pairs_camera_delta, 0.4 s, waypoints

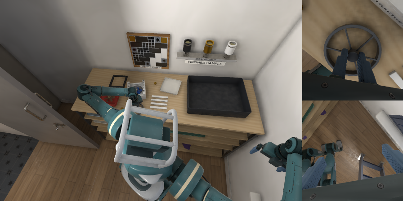R 537 281 695, 7 54 84, 74 53 -41, 110. L -118 57 1201, 7 54 84, 90 -40 19, 20. Base. Camera 1055, -7 -54 -84

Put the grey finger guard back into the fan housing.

R: position x=+0 y=+0 z=+0 | L: position x=-9 y=-101 z=-41 rotation rx=-0.6 ry=-5.4 rz=-8.7 grip=-20 | base forward=+0 left=+0 turn_left=+0.0
